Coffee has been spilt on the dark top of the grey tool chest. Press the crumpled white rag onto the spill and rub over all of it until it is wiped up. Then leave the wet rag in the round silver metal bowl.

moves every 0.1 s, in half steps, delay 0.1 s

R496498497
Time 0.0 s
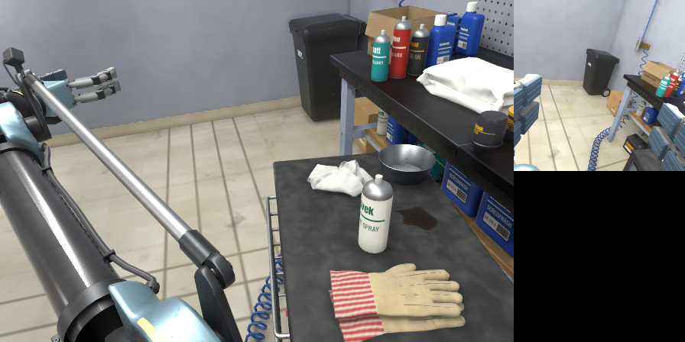C532 R403556445529507595596497471120

R504504503498504500500
R517510505498508500500
R541522511496516501500
R568534517491526503496
R588544522487532504500
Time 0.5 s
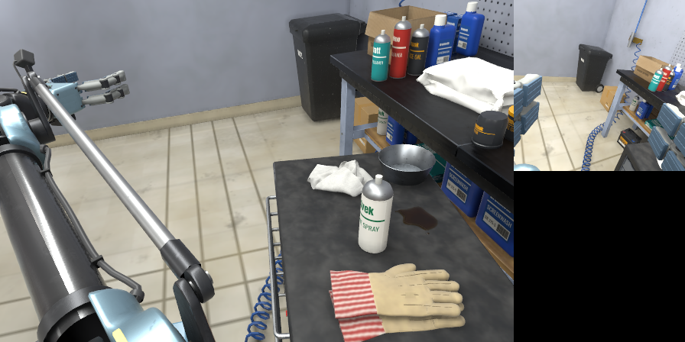C532 R409559447536509593593497464118

R597548524485536504500
R600550522485536506500
R600550522482536509496
R600550522482536511500
R599550524482536511500
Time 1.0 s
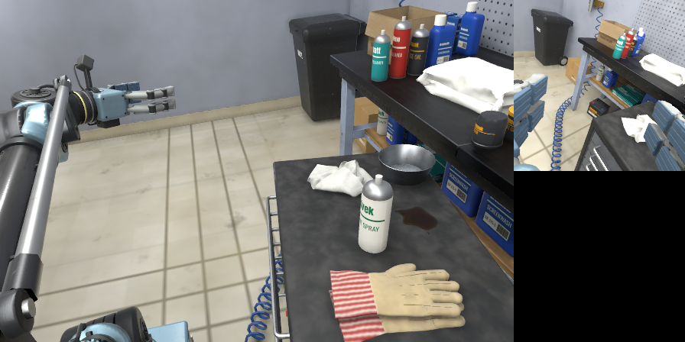C532 R435572453561523576579495439112

R599550524482534511500
R599550524484532514496
R599550524483530515500
R599550524485528518497
R597550524485526520500
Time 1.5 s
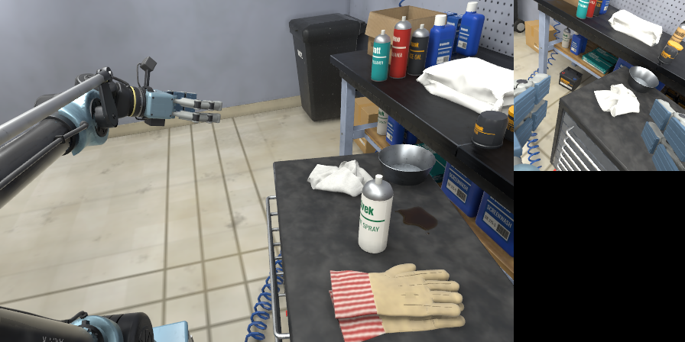C532 R461585460575540553560492421106

R597550524487524520500
R597550526489522518500
R599548526489522518497
R597548526491520521500
R597548526492518521500
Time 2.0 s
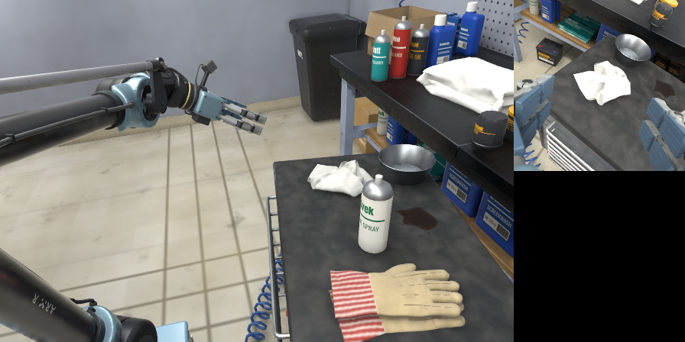C532 R487598467575557533545492411102

R597548526493516519500
R599550528495514519500
R599550528497512520500
R597550526497510518500
R595552526497510516500
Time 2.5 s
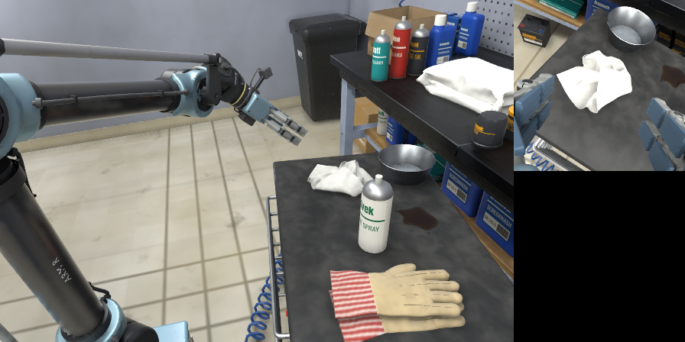C532 R512611474567571522535495406102

R593556527499508516500
R591562527502508514500
R585568524502506512500
R572580520500506510500
R552592515
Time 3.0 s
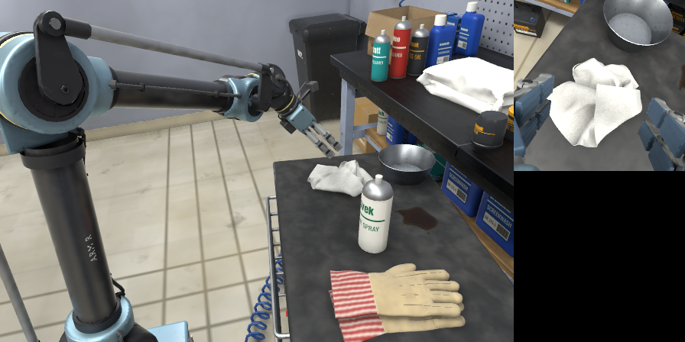C532 R536627481559579517529499404102

R533594509500502502500
R517584505
R508562503
R502540502
R498520500500502502500
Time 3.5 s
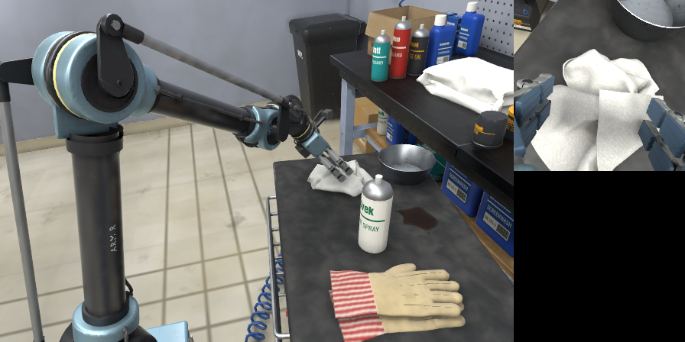C532 R543648483558580517528500404102

hold
hold
hold
hold
R498496502
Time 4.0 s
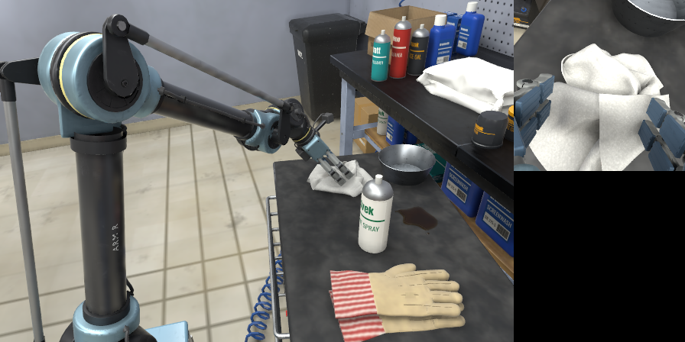C532 R543650483557580516527500404102

R496494501
hold
hold
hold
hold
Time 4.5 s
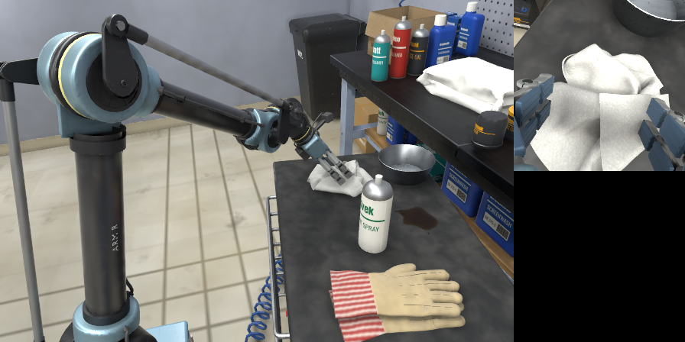C532 R542650483557580516527500404102

R498502500
R498506500
R498510500
R498510500
R498510500
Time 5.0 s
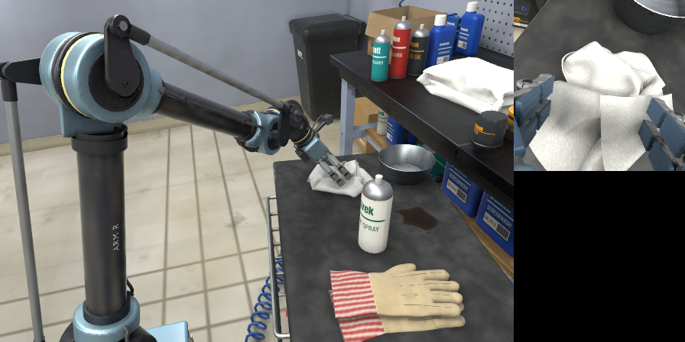C532 R542652483557580516527500404102

R498508500
R498508500
R498508500
R498508500
R498508500
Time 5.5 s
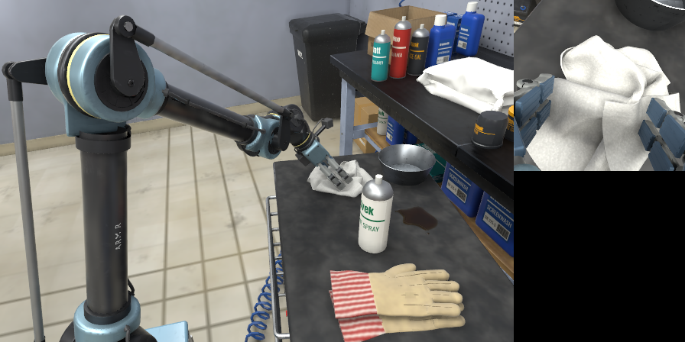C532 R542655483557580516527500404102

R498510500
R498510502500500500497
R498496500500500500507
R498496500
R500500500500500498490
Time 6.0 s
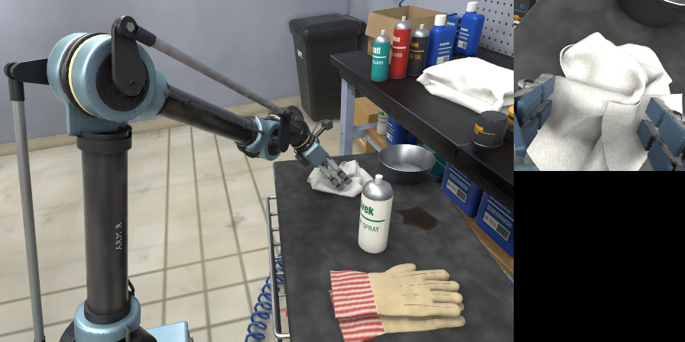C532 R542655482557580516527500404100

hold
R498498502500500500490
R500502502500500500507
R500500502500500500490
R500492502502500500490
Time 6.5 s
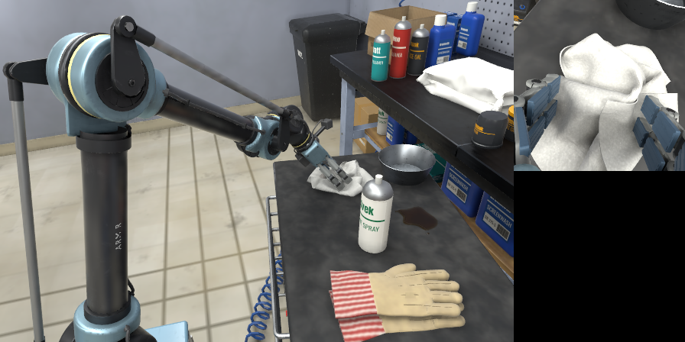C532 R542655483558580516527499404095

R498484500502500500490
R498486500500500500460
R498492500500500500460
R498496500500500500460
R498496500500500498460
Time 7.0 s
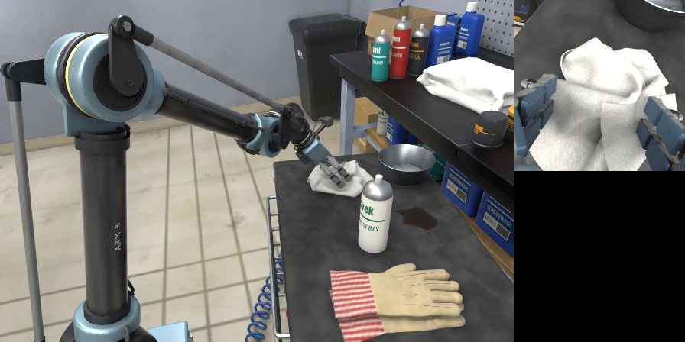C532 R543653483557580516527500404089

R498498500500500498460
R498498500500500500490
R498498500500500500490
R498498500500500500490
R498498500500500500490
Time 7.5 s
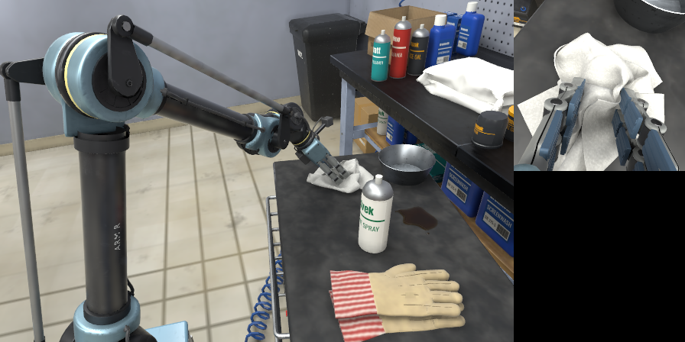C532 R543653483558580516527500404034

R498498500500500500490
R500498500500500500490
R498498500500500498490
R498498502500500498490
R498498502500500500490
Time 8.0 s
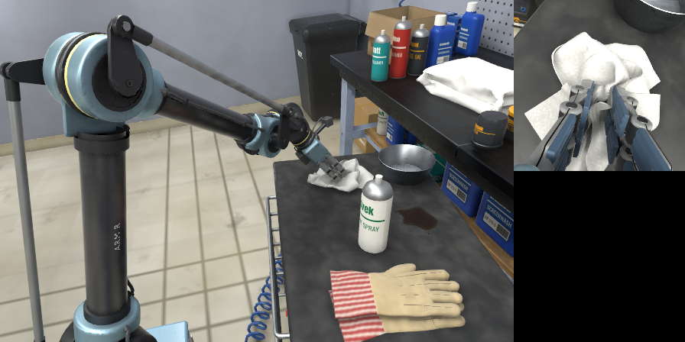C532 R543653483558580516527500404019

R498494500500500500494
R498484500500500500494
R498464500500500500495
R498440500
R498416498500504502500
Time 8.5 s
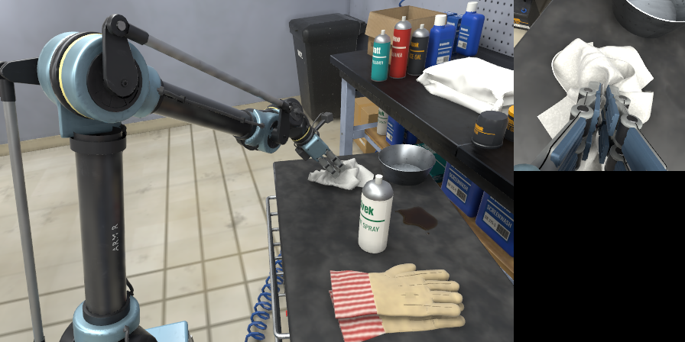C532 R543648483558580516527500404006

R503398494495512503500
R512394486491522507500
R527404472487530508500
R541424460487536506500
R549448451487538504500
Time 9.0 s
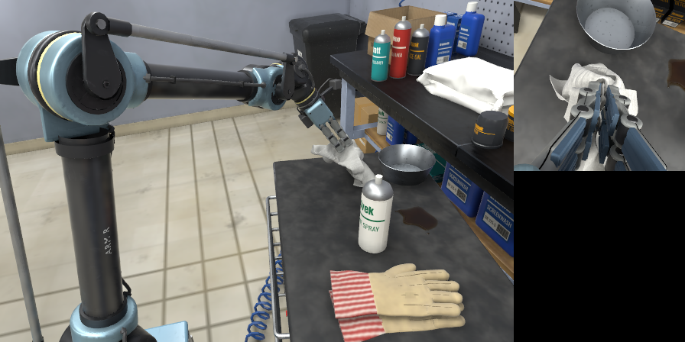C532 R546625479554584501511494401007

R553468446487540504500
R556486444487540504500
R556498444488540502500
R556504444488538502500
R556506444488538502500
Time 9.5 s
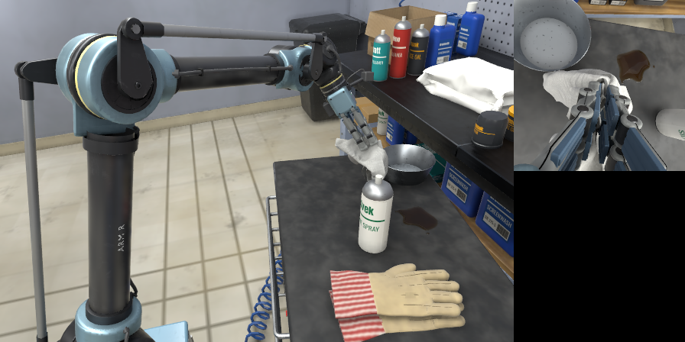C532 R560620465547585475478484404006

R558506443486540500500
R556506440486540500500
R556506442488536500500
R551506448490530498500
R539504462492522499500
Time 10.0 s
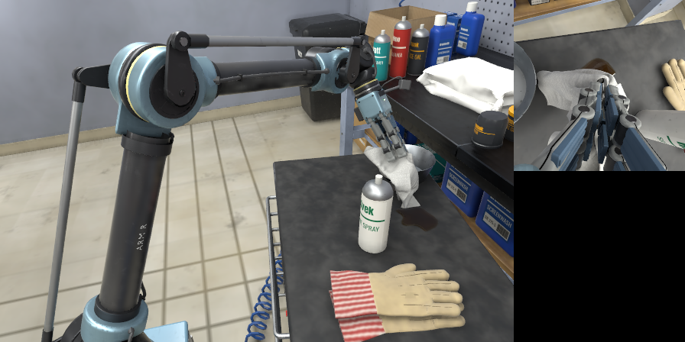C532 R575622451534581453449474418005

R524502476496514499490
hold
hold
hold
hold
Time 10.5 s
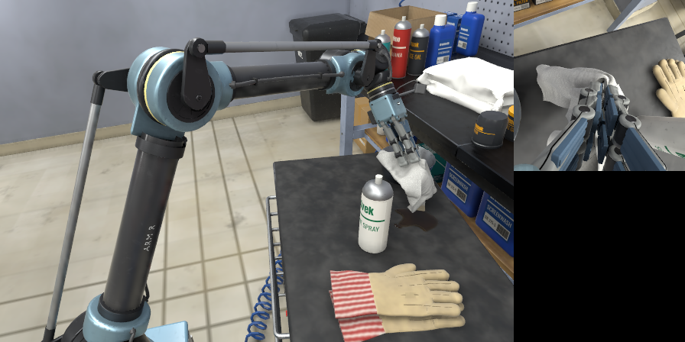C532 R579622447531580449442473423004

hold
hold
R498500500
R498512498
R499524496500502500500
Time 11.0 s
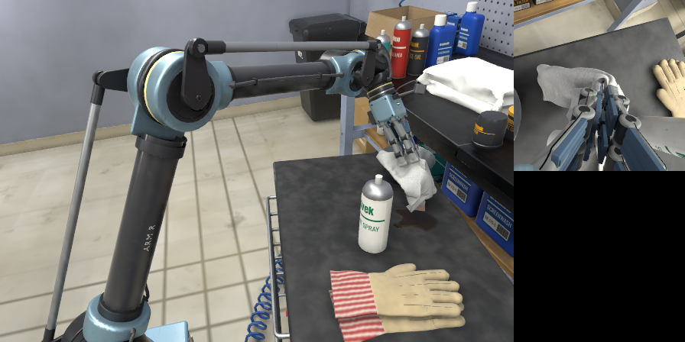C532 R579623447531580449442473423004

R501538492500504500500
R504546487500504500500
R508550479500506500500
R510544473500506500500
R511536469500506500500
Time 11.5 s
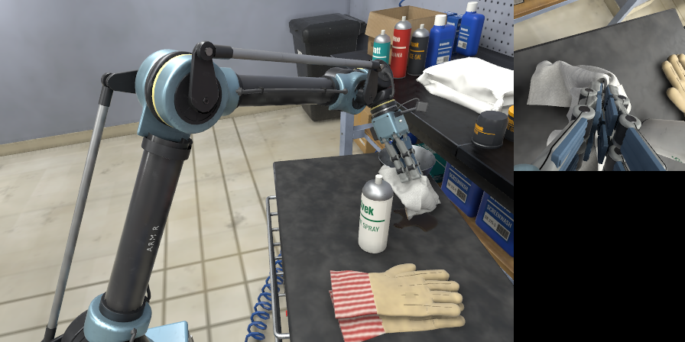C532 R581634443529580448440473425004

R511526467500506500500
R511514471500506500500
R513506480500506500500
R520498491
R519498505
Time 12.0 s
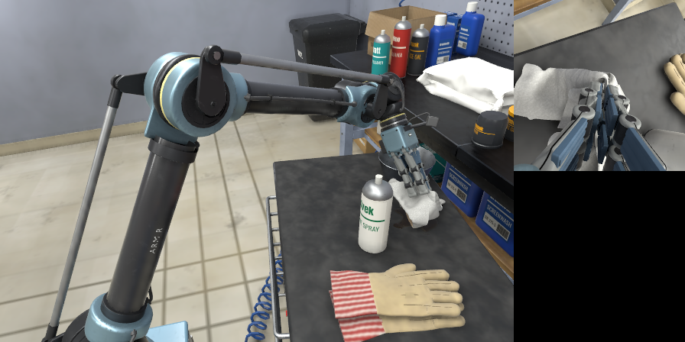C532 R585640437526580446436473428004

R501498529
R475498541
R451498528
R443500499
R456500462
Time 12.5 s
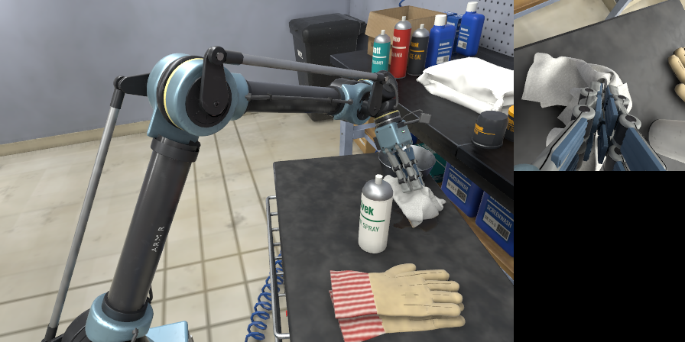C532 R581640442527580446436472428004

R480498438
R506498428
R527500434
R547498447
R560498469
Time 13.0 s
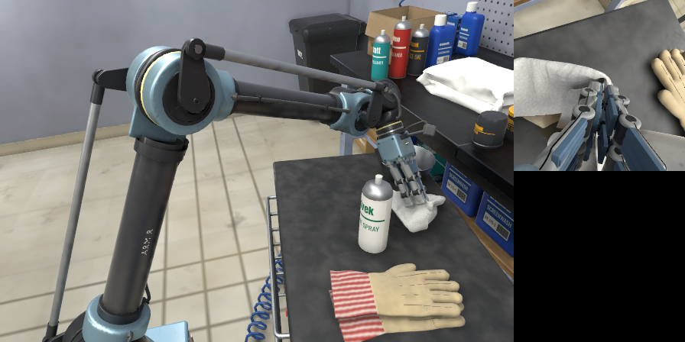C532 R581640427526580446436473428004

R565500499
R558500528
R542498553
R519498568
R496500574
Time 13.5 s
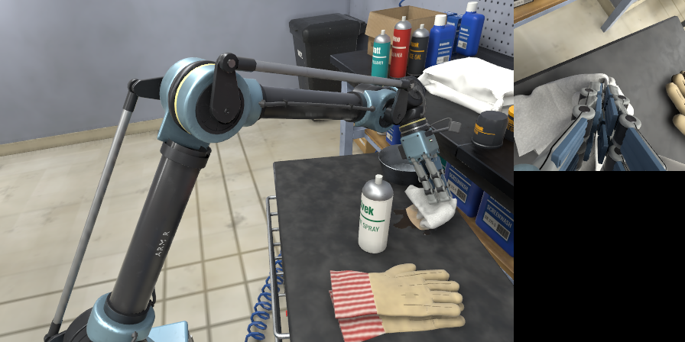C532 R594641432526580446436472428004

R478500573
R461500565
R447498554
R433498536
R427498514
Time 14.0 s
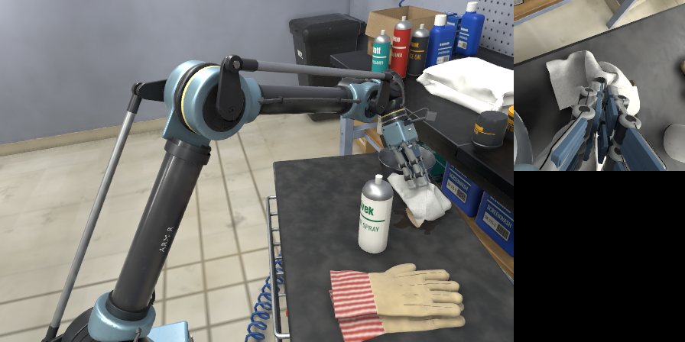C532 R586641449527580446436473428004

R430500484
R442500458
R461498439
R481498428
R502498425
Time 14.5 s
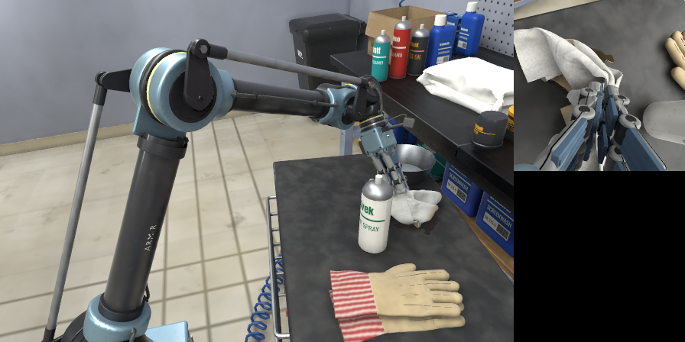C532 R573642441527580446437473428004

R518498428
R535500433
R548500443
R560498457
R566498478
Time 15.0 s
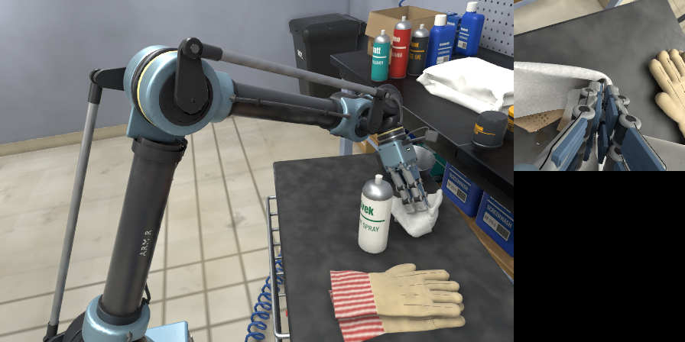C532 R581642424526580446436472428004

R568500505
R562500528
R546498552
R526498567
R504500576
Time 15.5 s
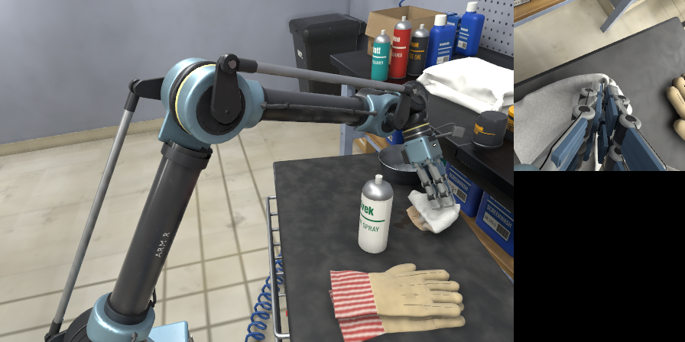C532 R596642429526580446436472428004

R486500575
R470500572
R457498562
R444500548
R432498529
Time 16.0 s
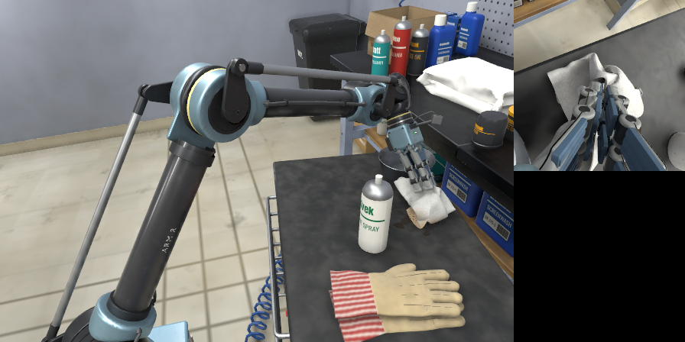C532 R590643447527580446436472428004

R427500510
R431498489
R444498460
R461498439
R484500426
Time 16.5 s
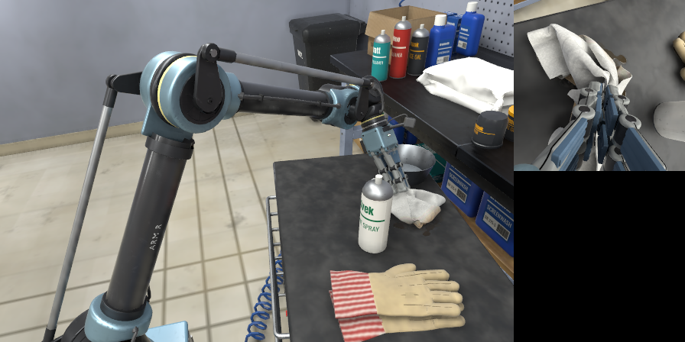C532 R574644445527580446437473428004

R502498425
R520498428
R535498437
R553500450
R562498470
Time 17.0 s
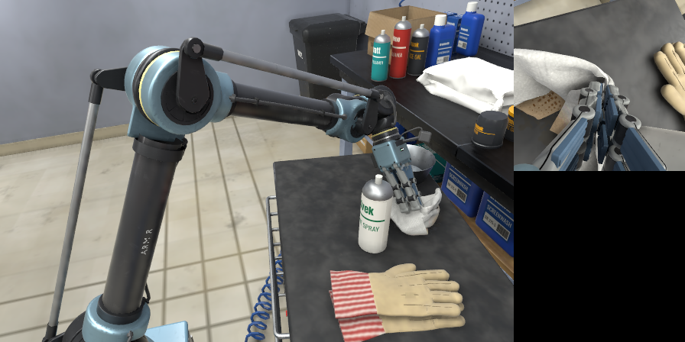C532 R578644427526580446436473428004

R565498500
R554498531
R533500556
R505500568
R479500565
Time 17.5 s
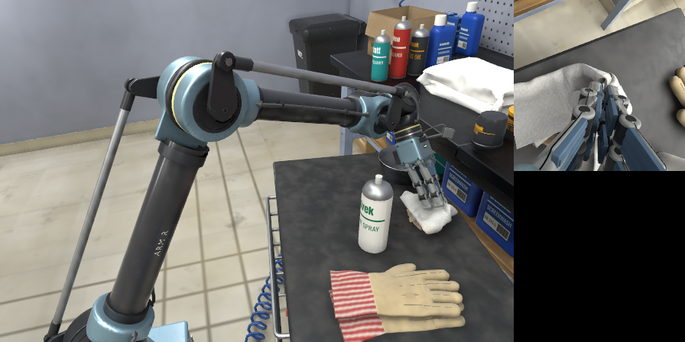C532 R591644432526580446436472428004

R462498546
R460498512
R466500484
R481500481
hold
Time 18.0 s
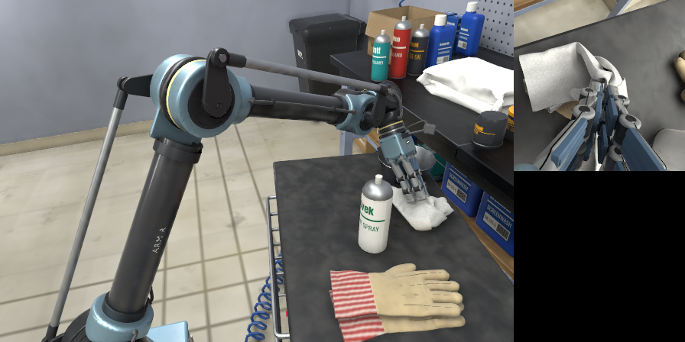C532 R583645438527580446436473428004

R498496500
hold
hold
hold
hold
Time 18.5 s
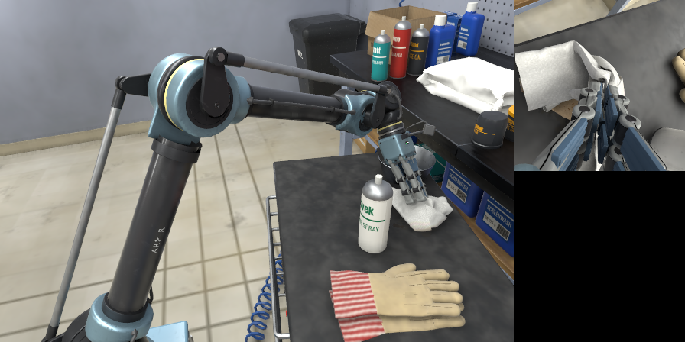C532 R583645437526580446436473428004

R496502497
R493508495
R491510492
R493506493
R493502493
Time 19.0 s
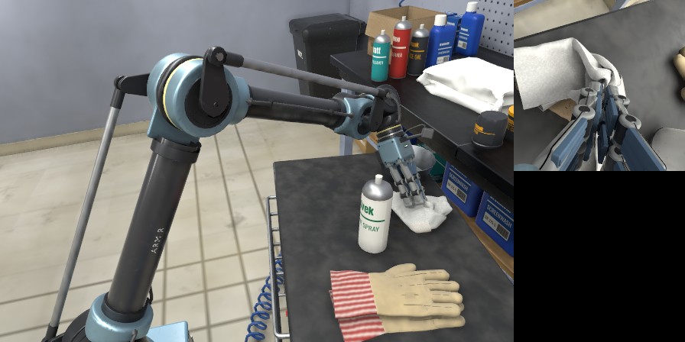C532 R582647436526580446436473428004

R493502493
R490502486
R487500478
R504496476
R529498482
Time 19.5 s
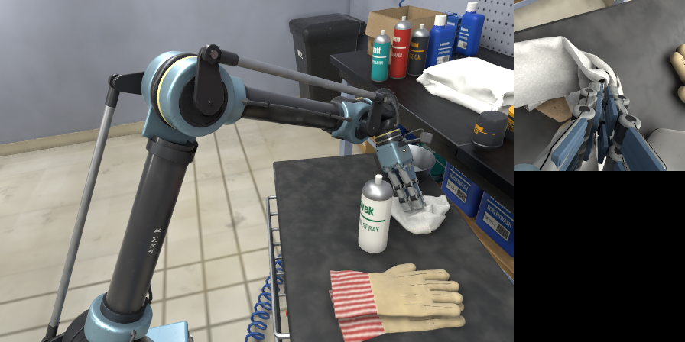C532 R580648433526580446436473428004

R544500505
R540500529
R522500548
R501500557
R475498555
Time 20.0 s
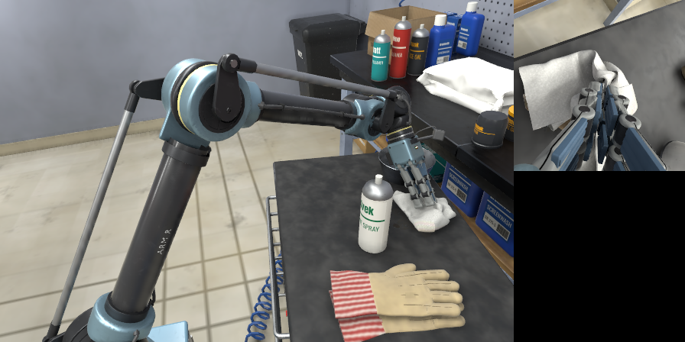C532 R589648438526580446436472428004

R456500545
R442500523
R435498503500500500500
R438498480
R447500467
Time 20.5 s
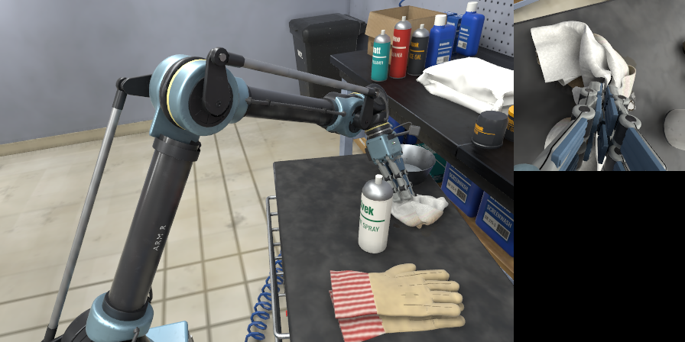C532 R576649445527580446437473428004

R467498468
hold
R496496497
hold
R498498500
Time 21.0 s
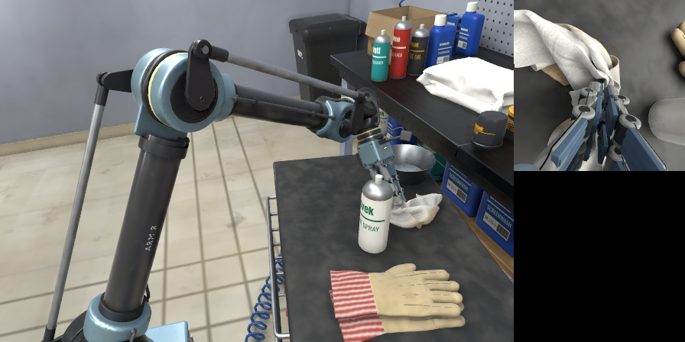C532 R571649440526580446436472428004

R498500500
R498502500
R498504500
R498506500
R498508500
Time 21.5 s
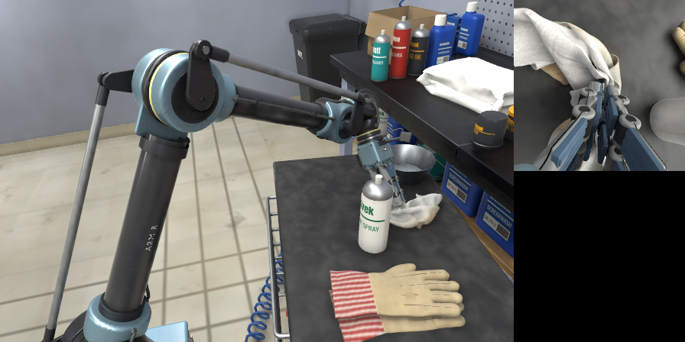C532 R571650440527580446436472428004

R498508500
R498508500
R498508500
R498508500
R498506500
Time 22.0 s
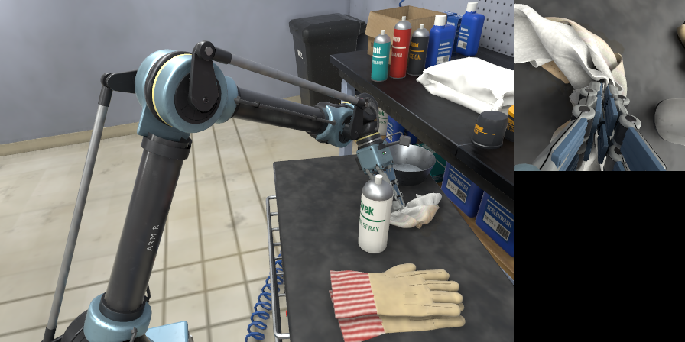C532 R571653440527580446436472428004

R498508500
R498498500
hold
hold
hold
